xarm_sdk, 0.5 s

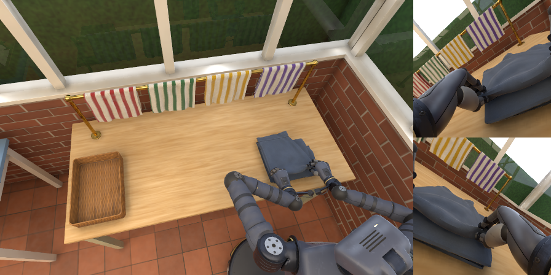R 556 -98 70, 50 22 -84, 81 22 54, 2, tips 17 35 124, 22 52 126, 3 52 126, -13 48 122, -27 49 109. L 497 87 71, 53 11 -84, -79 -29 -54, 2, tips 14 -33 124, 21 -50 126, 1 -51 127, -13 -49 122, -27 -49 110. Base. Camera -6 474 1273, 50 2 -87, 9 -100 3
right.set_servo_cartesian([556.0, -98.0, 70.3, 147.2, -4.1, 108.0])
right.set_gripper_position(18)
right.move_thumb(17.1, 35.0, 124.5)
right.move_index(22.1, 52.0, 126.2)
right.move_middle(3.4, 52.1, 126.1)
right.move_ring(-12.6, 47.6, 122.4)
right.move_little(-27.2, 48.6, 109.3)
left.set_servo_cartesian([497.3, 86.8, 70.8, -147.3, -3.8, -72.4])
left.set_gripper_position(18)
left.move_thumb(14.2, -33.4, 124.4)
left.move_index(21.4, -50.3, 125.7)
left.move_middle(1.3, -50.6, 126.7)
left.move_ring(-12.9, -48.8, 122.5)
left.move_little(-27.2, -48.7, 109.6)
base.move(0.0, 0.0, 0.0)

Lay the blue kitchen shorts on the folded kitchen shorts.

right.set_servo_cartesian([532.3, -103.1, 58.3, 147.2, -4.1, 107.9])
right.set_gripper_position(0)
right.move_thumb(20.2, 72.2, 105.6)
right.move_index(18.6, 27.2, 114.6)
right.move_middle(4.8, 40.7, 119.7)
right.move_ring(-12.4, 47.2, 121.8)
right.move_little(-27.1, 49.3, 109.3)
left.set_servo_cartesian([472.7, 80.3, 58.1, -147.5, -4.3, -72.3])
left.set_gripper_position(0)
left.move_thumb(20.0, -71.6, 105.7)
left.move_index(18.3, -27.2, 114.3)
left.move_middle(5.5, -37.7, 119.7)
left.move_ring(-12.4, -48.0, 121.4)
left.move_little(-27.1, -49.1, 109.6)
